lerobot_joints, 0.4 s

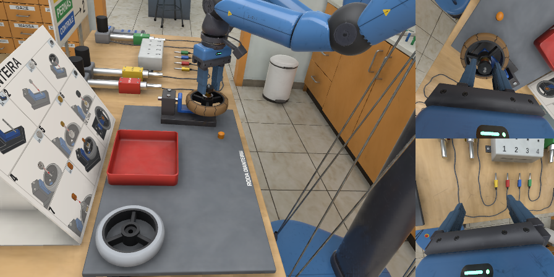R joints 29 1 112 0 -86 142, 474 -430 162, 40 -22 -89, 10 -96 28, 94. L joints -42 36 56 0 -93 -16, 499 -161 118, 0 0 -100, 85 52 0, 38. Torso joints 830. Camera 617 651 532, -13 -80 -59, -99 9 10
{"right_j1.pos": 28.6, "right_j2.pos": 0.5, "right_j3.pos": 112.4, "right_j4.pos": 0.0, "right_j5.pos": -86.0, "right_j6.pos": 142.4, "right_grip.pos": 100, "left_j1.pos": -42.0, "left_j2.pos": 36.3, "left_j3.pos": 56.3, "left_j4.pos": 0.0, "left_j5.pos": -92.5, "left_j6.pos": -16.4, "left_grip.pos": 40, "t1.pos": 830.3}

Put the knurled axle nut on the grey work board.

{"right_j1.pos": 28.6, "right_j2.pos": 0.5, "right_j3.pos": 112.4, "right_j4.pos": 0.0, "right_j5.pos": -86.0, "right_j6.pos": 142.4, "right_grip.pos": 100, "left_j1.pos": -41.9, "left_j2.pos": 36.5, "left_j3.pos": 56.0, "left_j4.pos": 0.1, "left_j5.pos": -92.5, "left_j6.pos": -71.3, "left_grip.pos": 40, "t1.pos": 830.3}
